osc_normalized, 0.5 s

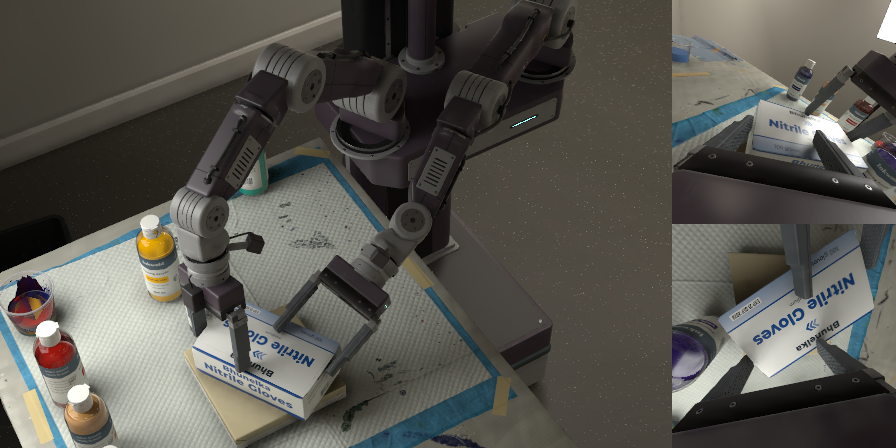R 323 -625 866, 19 -9 -98, 96 21 16, 107. L 398 -509 866, 26 -90 -34, -92 -34 20, 102. Camera 1376 -936 2306, -60 31 -74, 49 87 -4

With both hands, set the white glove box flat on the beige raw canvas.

[-0.002, -0.005, -0.027, 0.000, 0.000, 0.000, -0.91, -0.003, 0.005, -0.029, 0.000, 0.000, 0.000, -0.82]
